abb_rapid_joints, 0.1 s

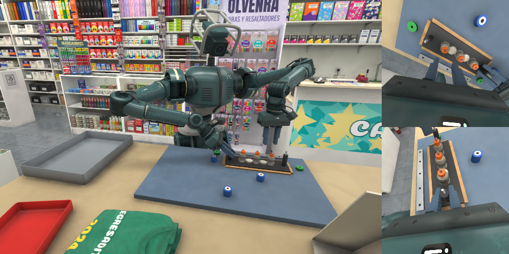R joints 83 57 -105 131 -135 30 36, 406 -65 60, 41 66 -63, 85 -53 0, 18. L joints 111 21 -110 92 -71 78 50, 469 67 124, 0 1 -100, -26 -97 -1, 32. Torso joints 366. Base. Camera 1043 -482 454, -88 32 -35, 34 94 1
T_ROB_R: MoveAbsJ [83.5,57.3,-105.3,130.9,-135.1,30.4,36.4], vmax, fine, tool0;
T_ROB_R: g_MoveTo 17.7;
T_ROB_L: MoveAbsJ [110.7,21.5,-110.1,92.0,-70.7,78.3,50.0], vmax, fine, tool0;
T_ROB_L: g_MoveTo 31.6;
Set_torso [365.7];
Set_base [0.0,0.0,0.0];

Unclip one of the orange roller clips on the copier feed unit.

T_ROB_R: MoveAbsJ [83.7,56.8,-105.7,130.6,-134.6,31.2,36.0], vmax, fine, tool0;
T_ROB_R: g_MoveTo 0.0;
T_ROB_L: MoveAbsJ [108.5,20.7,-109.2,88.0,-72.1,79.1,32.6], vmax, fine, tool0;
Set_base [0.0,0.1,0.0];
